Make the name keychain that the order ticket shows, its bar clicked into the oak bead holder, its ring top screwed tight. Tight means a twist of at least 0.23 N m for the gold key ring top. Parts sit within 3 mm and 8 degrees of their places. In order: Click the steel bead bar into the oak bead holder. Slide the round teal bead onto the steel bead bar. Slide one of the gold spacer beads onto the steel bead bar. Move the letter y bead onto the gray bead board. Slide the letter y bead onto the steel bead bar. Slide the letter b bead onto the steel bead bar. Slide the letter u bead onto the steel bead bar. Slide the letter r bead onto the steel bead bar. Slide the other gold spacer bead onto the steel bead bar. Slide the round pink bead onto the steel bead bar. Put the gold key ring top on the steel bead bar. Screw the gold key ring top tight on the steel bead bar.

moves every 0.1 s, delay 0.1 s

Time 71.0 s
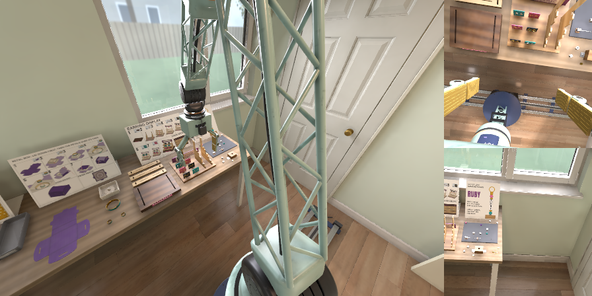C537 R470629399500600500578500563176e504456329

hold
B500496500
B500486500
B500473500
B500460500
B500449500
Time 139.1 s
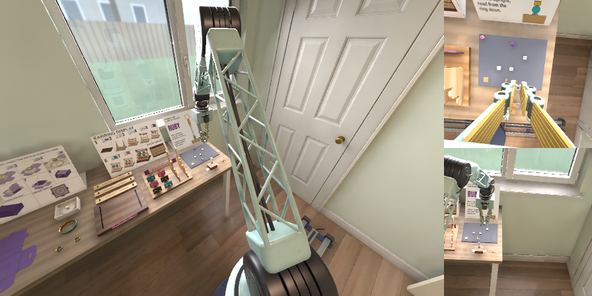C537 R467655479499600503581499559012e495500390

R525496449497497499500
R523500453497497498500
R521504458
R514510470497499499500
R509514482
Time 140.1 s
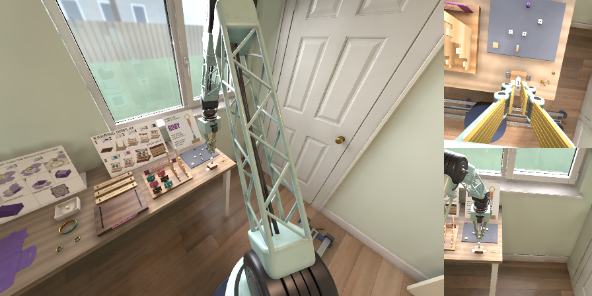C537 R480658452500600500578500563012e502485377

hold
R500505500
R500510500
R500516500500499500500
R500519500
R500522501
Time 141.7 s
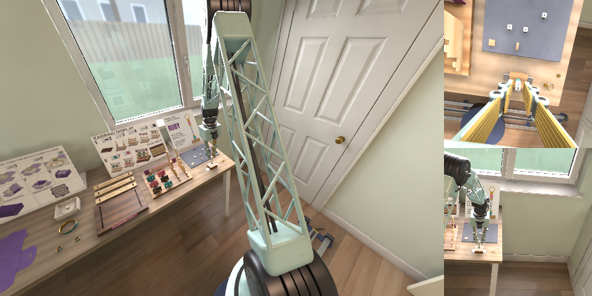C537 R480670453500600500577500563026e500491383

hold
R500486500
R500473500
R503468503
R506476508
R513488517
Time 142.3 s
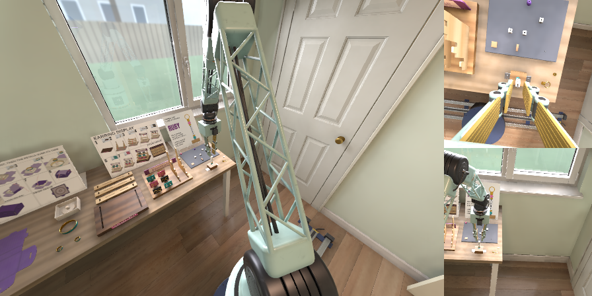C537 R480661453500600501577500563026e502487379

R519498525
R525513533
R529522538
R530528538
R528533536
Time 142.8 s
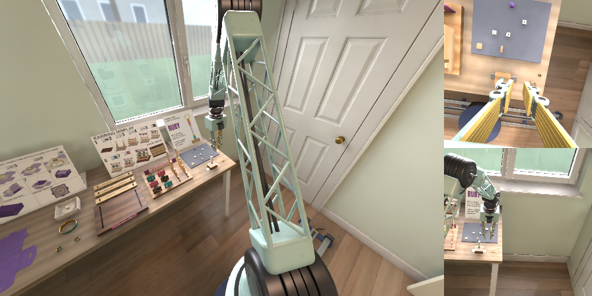C537 R490662466500600499577501563026e508493387

R524538530
R520542525
R512540516
R506532507
R501518501
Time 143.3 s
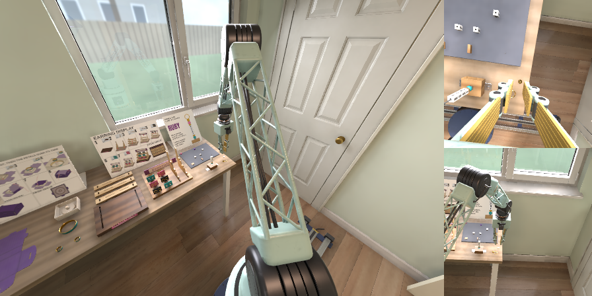C537 R502681481499600498577502563026e514510402

hold
hold
hold
R500508500
R501515500
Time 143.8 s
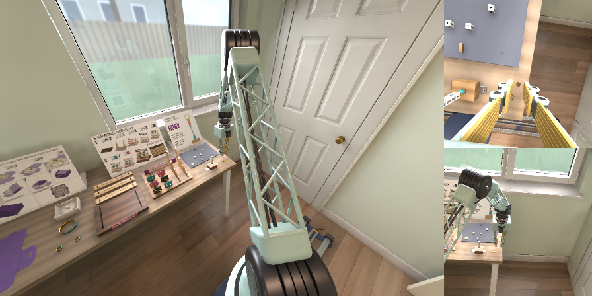C537 R502685481500600500577500563026e513512404

R501519500
R501516500
R500509501
hold
hold
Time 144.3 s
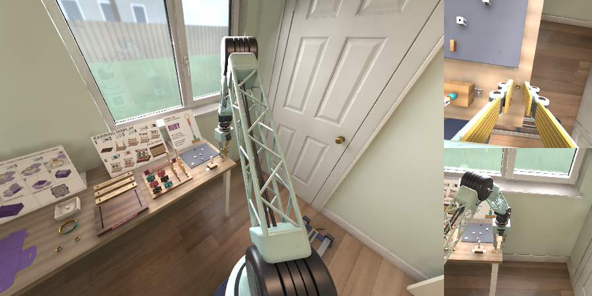C537 R502693481500600500577500563026e513517407

R500499499500500500474
hold
R500500500
hold
hold
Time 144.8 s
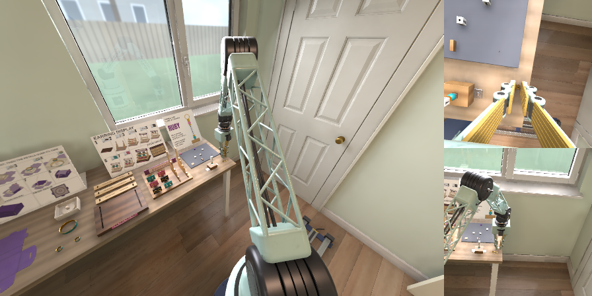C537 R502692481500600500577500563011e513517407

hold
hold
hold
R500487500
R499473499
R498458497
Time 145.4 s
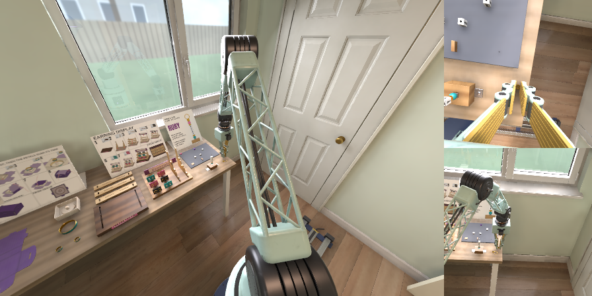C537 R502689481500600500577500563010e513516406

R495453495
R491451489
R487452483
R481460475
R476466469
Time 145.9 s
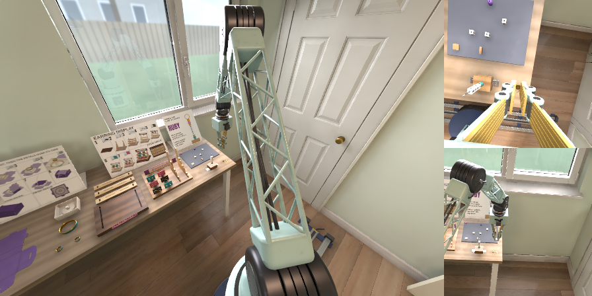C537 R498665476500600502578499563010e512499393

R471476464
R469483462
R471491464
R475497469
R483505478
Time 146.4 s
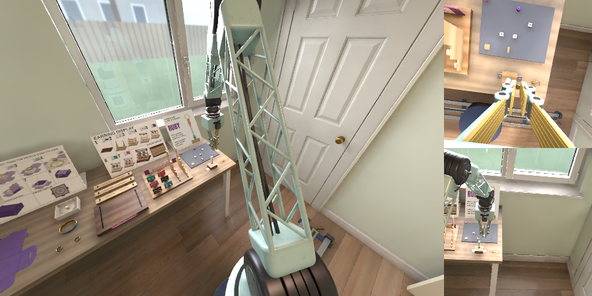C537 R484655458501600502578498563010e505486379

R490511487
R496510494
hold
hold
hold
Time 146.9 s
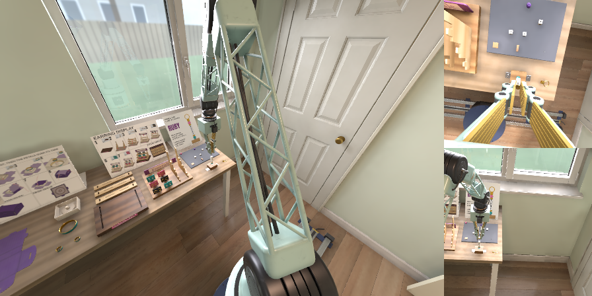C537 R480658453500600500577500563010e502485377

R500504500
R501508500
R501512500
R500512500
R499514500
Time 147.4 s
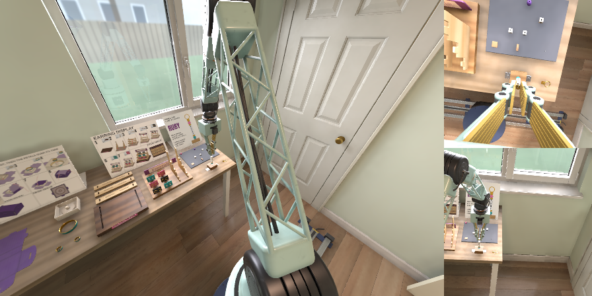C537 R480662452500600500577500563010e501487379

R500514500
R500510500
R500504500
hold
hold
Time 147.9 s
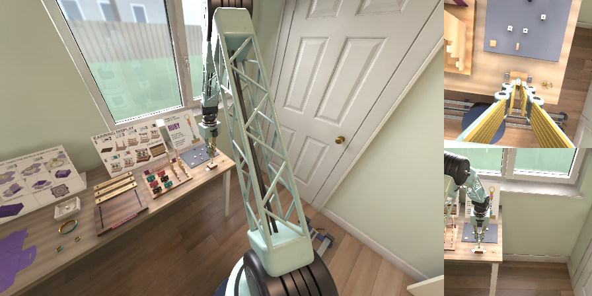C537 R480666453500600500577500563010e501490382

R500500500500500500515
hold
hold
hold
hold
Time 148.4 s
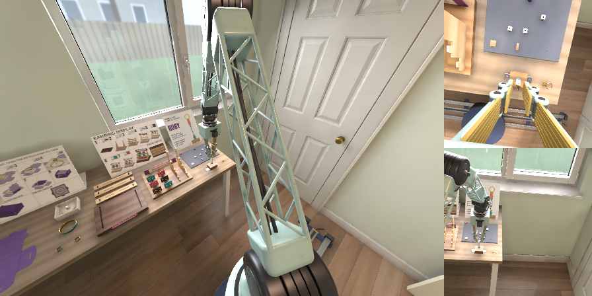C537 R480667453500600500577500563025e501490382

hold
R500488500
R499477501
R493473504
R484481509
R472490515
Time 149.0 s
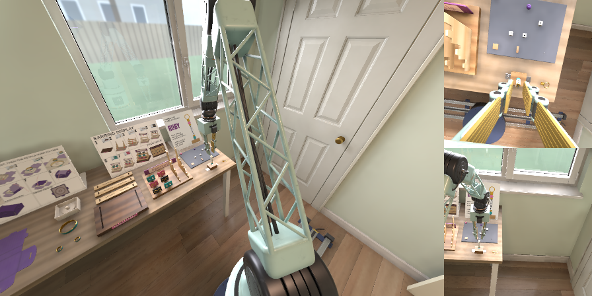C537 R478658454500600501577500563025e501486378

R462496519
R455503523
R453507524
R453510525
R453512524
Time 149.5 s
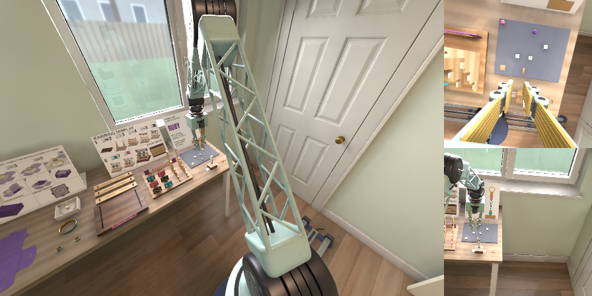C537 R457658464501600499578500563025e490493382

R453512525
R453512525
R454514525
R455516524
R456520524
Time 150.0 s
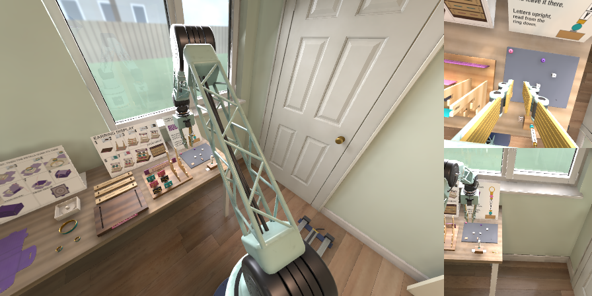C537 R434664477501600498578500563025e476510390

R457523522
R463530519
R470533516
R482533510
R492528505
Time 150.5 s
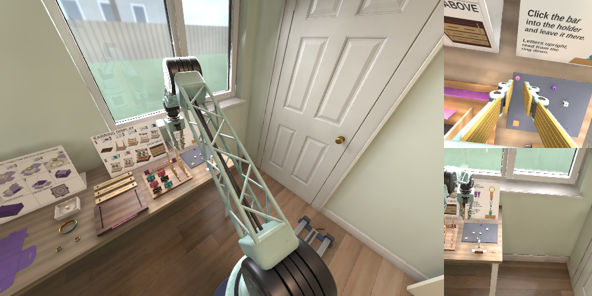C537 R415677486502600498577500563025e463531398

R498517502
hold
hold
hold
R501508500
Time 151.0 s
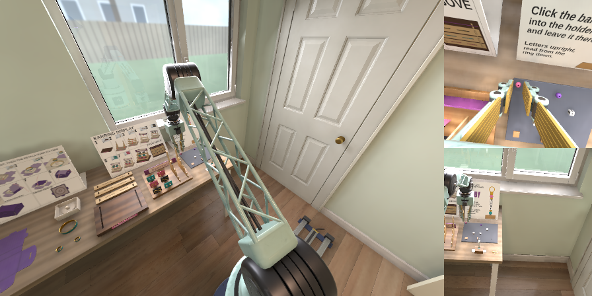C537 R413683487500600500577500563025e461536400

R502515499
R502519499
R501516500
R500509501
R500504500
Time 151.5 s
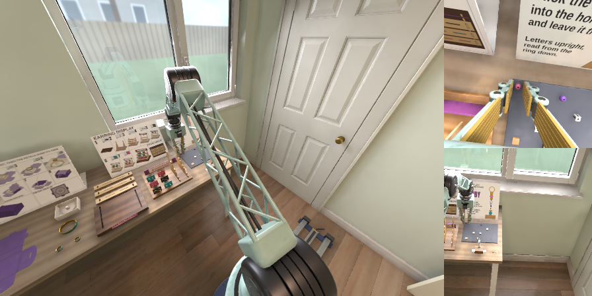C537 R414690487500600500577500563025e461539402

hold
R500499500501501500474
hold
R500500500500500500500
hold
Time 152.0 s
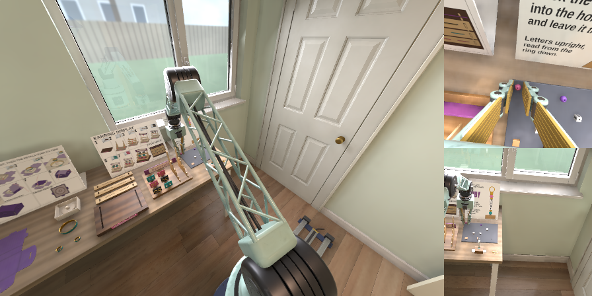C537 R414690487500600501578500563018e461539402

hold
hold
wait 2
R500487499
R501473499
R505458497
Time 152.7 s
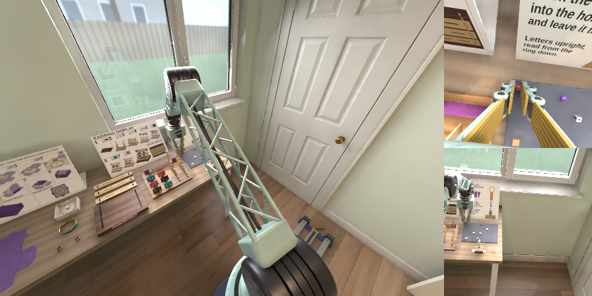C537 R414690487500600500578500563014e461538401

R511454494
R520454490
R527457486
R535466482
R540473478
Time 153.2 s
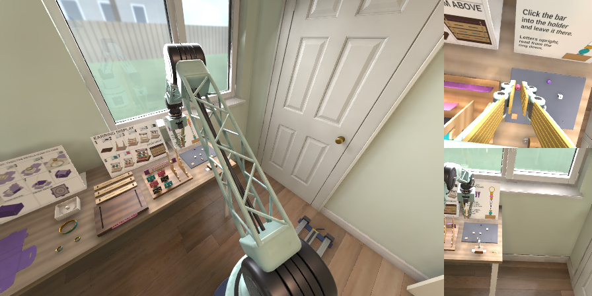C537 R421667483499600502578499563014e468519394

R544481477
R546486476
R547490475
R547491475
R547492475
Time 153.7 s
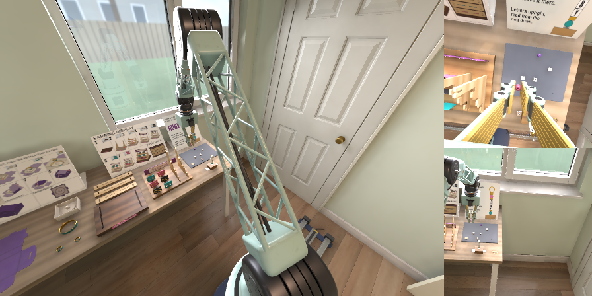C537 R444657471499600502578500563014e483500385

R547493475
R547495475
R547497476
R543500478
R537504481
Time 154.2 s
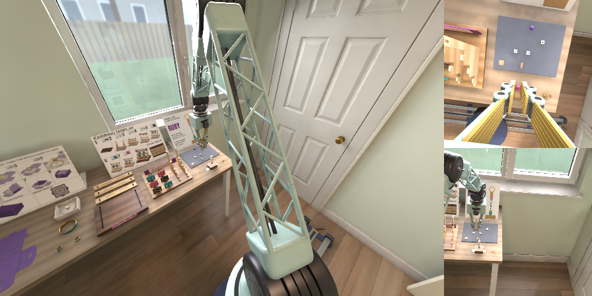C537 R468654459499600502578500563014e496487377

R525510487498500498500
R515514492
R506510497
R502504499
hold
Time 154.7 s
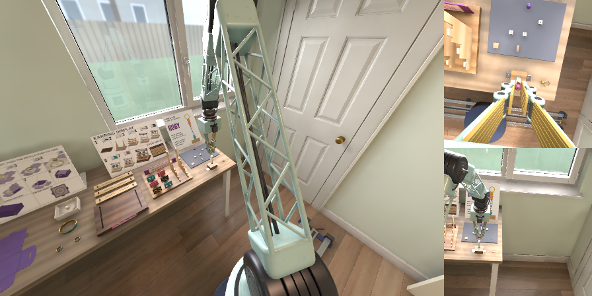C537 R480658452500600500578500563014e502485377

hold
R500504500
R501507500
R501510500
R500509500
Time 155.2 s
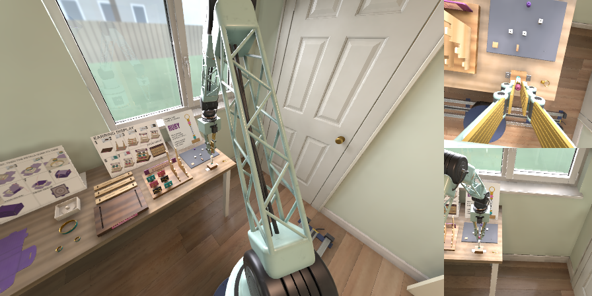C537 R480660452500600500578500563014e502486378

R500511500
R500511500
R500508500
hold
R500500500
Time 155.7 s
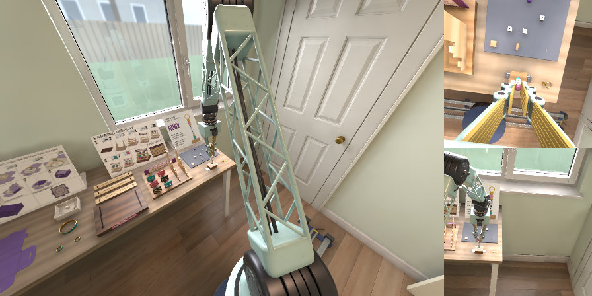C537 R480665452500600500578500563014e501489381

hold
R500500500500500500512
hold
hold
hold
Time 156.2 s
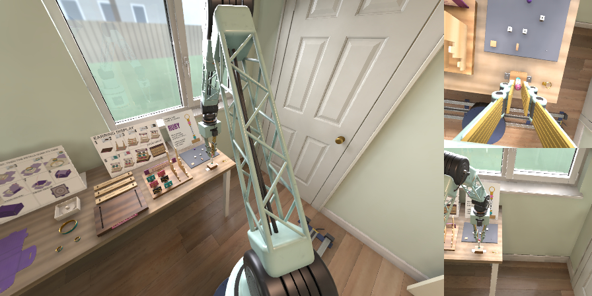C537 R480665452500600500578500563025e501489381

hold
hold
R501489500
R502480501500501500500
R507480505499504502500
R512490509497508503500
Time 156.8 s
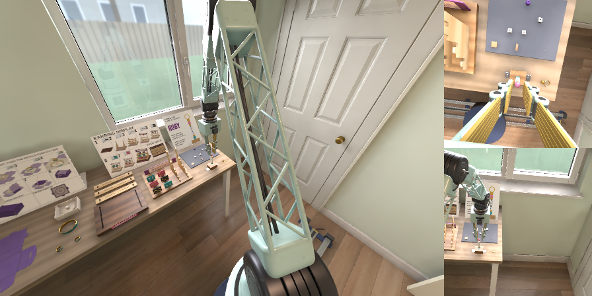C537 R481659453500600500578500562026e502487379

R516499510495512505500
R514502508494515506500
R513504508494517506500
R512505508493517506500
R511506507493517506500
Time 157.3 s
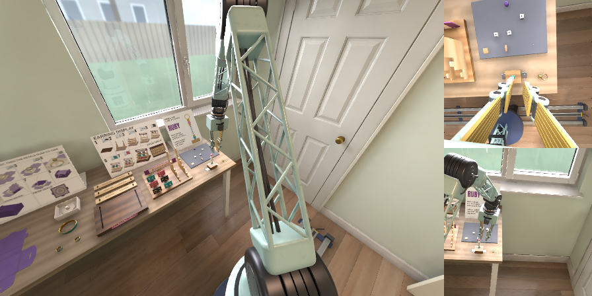C537 R488659457490599492591512540026e510489383

R511506507493517505500
R510505506492517505500
R510506506492516505500
R509507506492516504500
R508507505491516504500
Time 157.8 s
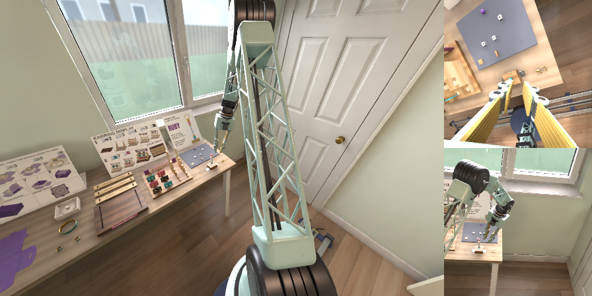C537 R493662461479596483597523509026e519496391

R508507505491516504500
R509509505490516504500
R508508504490516504500
R507509505490516503500
R506509504489515503500
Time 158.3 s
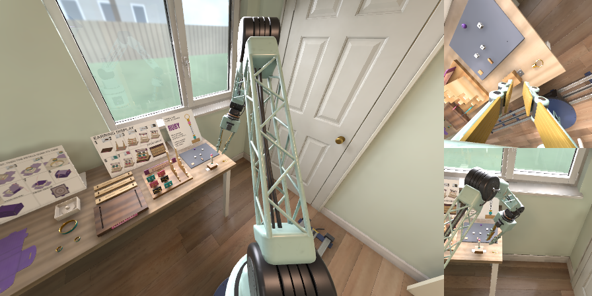C537 R497666463467591475593527476026e527505399

R506510504489515503500
R506511504488515502500
R505510503488514502500
R505512503488514502500
R505513502488514502500
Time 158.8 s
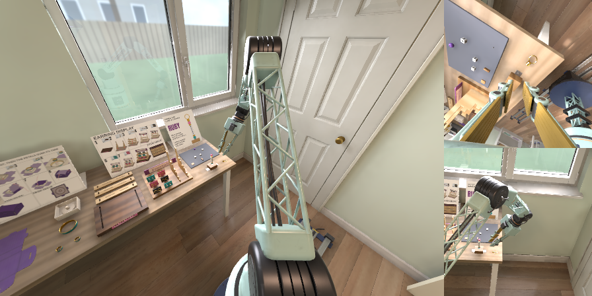C537 R500671465457584466582521448026e534516408

R504513503487514501500
R503514503486514501500
R504515502486513501500
R503517501487512501500
R502519501490510500500
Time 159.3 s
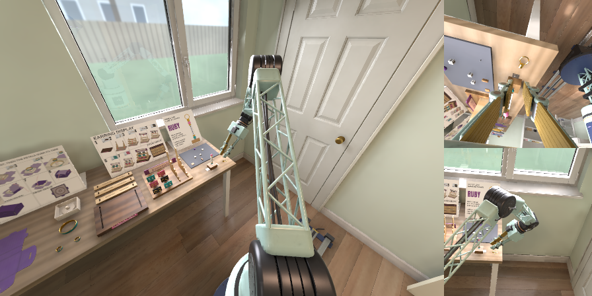C537 R502678466447574459567506426026e541531416

R501520501494506500500
R500513500497503501500
R500505500
hold
hold
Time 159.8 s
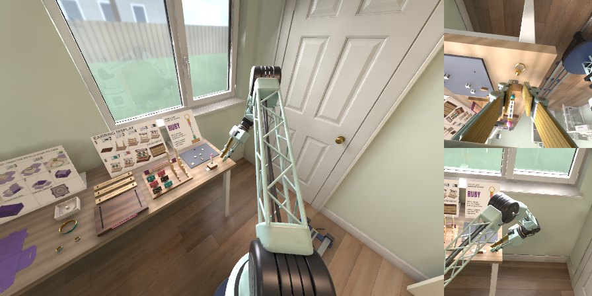C537 R502684467444570457561500421026e544541421

R499507501501507499500
R499514501501513499500
R500518500501512500500
R500517500500507500500
R500511500
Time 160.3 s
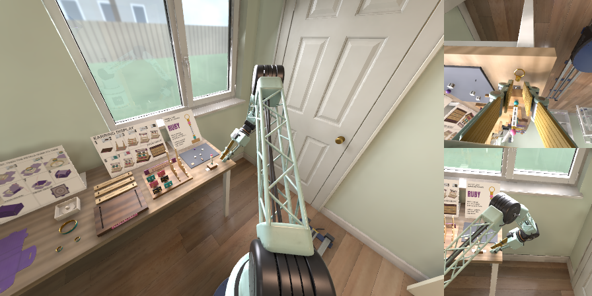C537 R502690467439571465550500413026e546539420

hold
R500499501501500500500
R500499500501500500474
R500500500
hold
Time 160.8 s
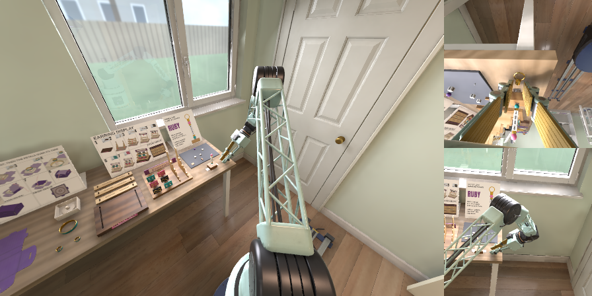C537 R502691467438571466548500413026e547541420

hold
hold
hold
hold
hold
R500487500
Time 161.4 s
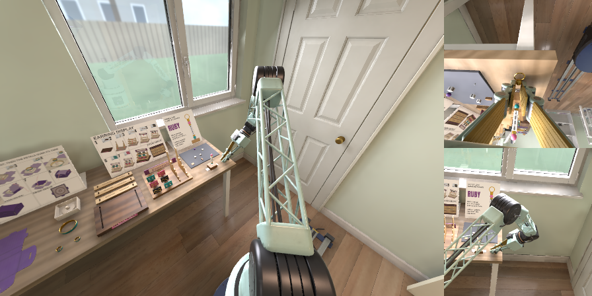C537 R502691467438571466548500413011e547541420

R500475500501499501500
R501469498509492505500
R500474497516484510500
R500479497521478513500
R499482497523477515500
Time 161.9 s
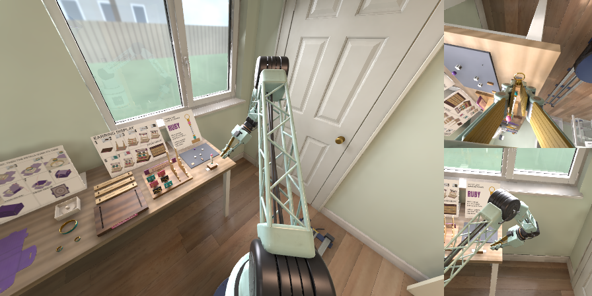C537 R502680466437571469560519422011e547532416

R499484496524477515500
R499485496524478515500
R499486496525478514500
R498488496526478513500
R497489496526478513500
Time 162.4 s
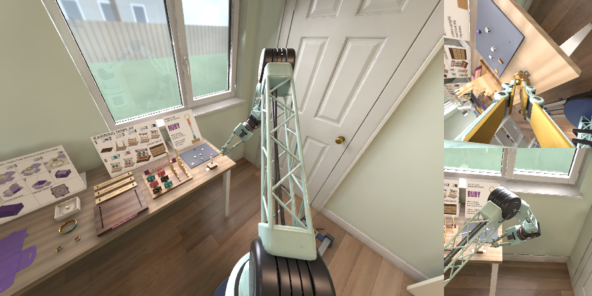C537 R502672464431567473573562470011e550525412

R497489496526479512500
R497490496526479512500
R496490495527479512500
R495492496527479512500
R493492495528479511500
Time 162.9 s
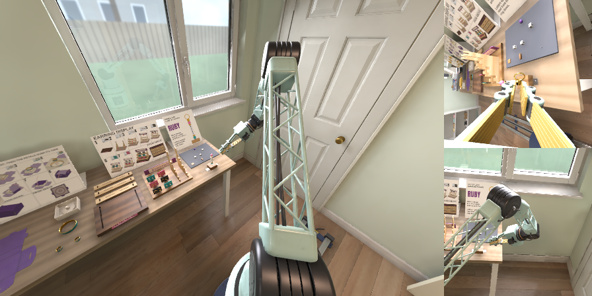C537 R500667462427564477557576531011e551520409

R492492495528480511500
R491493494528480511500
R491494494529480510500
R490496493529480510500
R488495493530481510500
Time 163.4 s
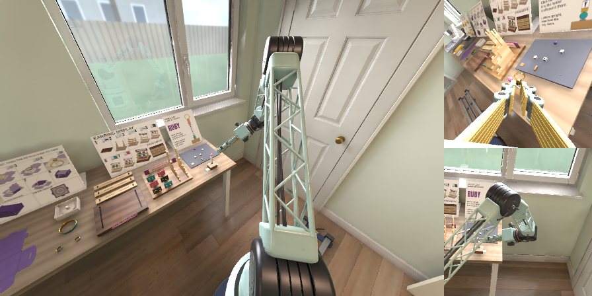C537 R495663459422560482523554581011e551516407

R487495493530482509500
R485495492530482509500
R484497491528483508500
R486502492520488505500
R490506493510493503500
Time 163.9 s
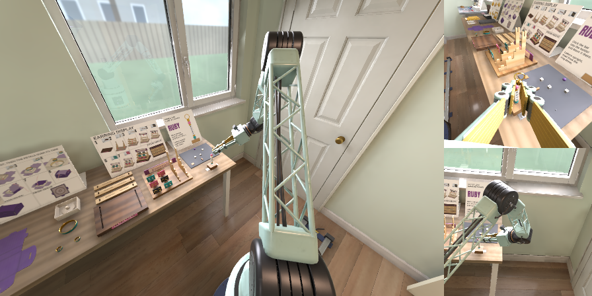C537 R488661455418556487488506599011e549513405

R495506496503497501500
R498503499
R500500500500500500500
hold
hold
R500501500
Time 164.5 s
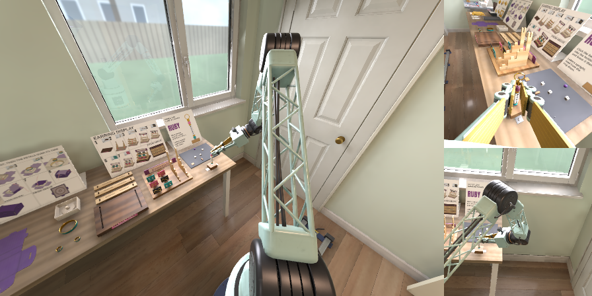C537 R486663453418556487484500599011e548514406

R500503500501500500500
R500504500
R500505500
R500505500
R500505500
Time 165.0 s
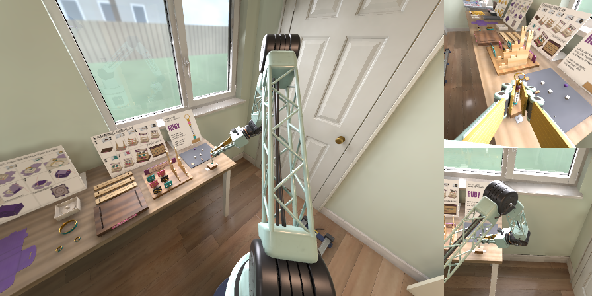C537 R486665453418556487484500599011e548515406

R500503500
hold
hold
R500501500500500500528
hold
hold
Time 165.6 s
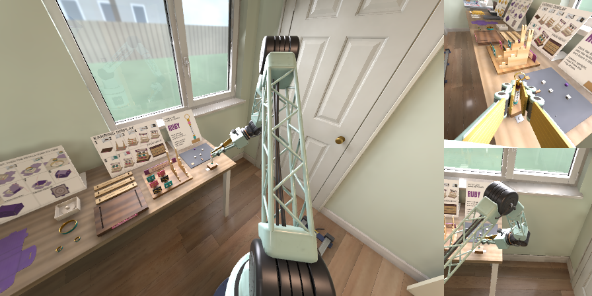C537 R486666453418555487484500599011e548516407

hold
R500500500
hold
hold
hold
R498497501502490492500
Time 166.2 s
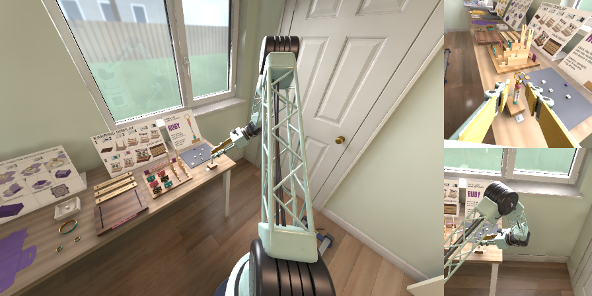C537 R486666453418556487484500599040e548516407

R496494501504479485500
R493491503506474481500
R495493503508473480500
R496493501510473481500
R495494500511473482500
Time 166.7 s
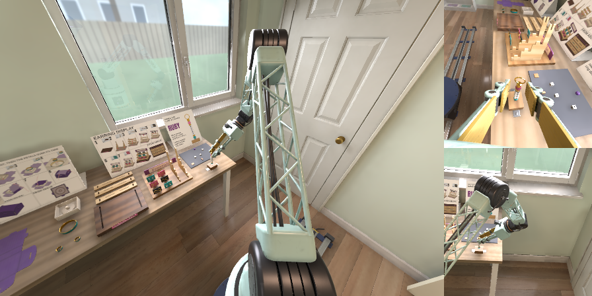C537 R484663454439573469454499589040e534511404

R495494500513474483500
R494494500514474484500
R495494499516473486500
R496494498517473487500
R496494498518473488500
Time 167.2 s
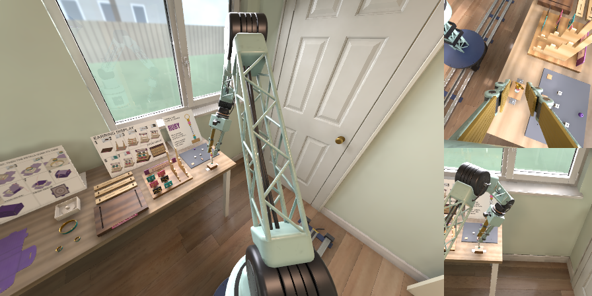C537 R482661454476592469419498558040e514501396

R496494497519474490500
R496493497520474492500
R497492497519475494500
R498494498513484496500
R499498499
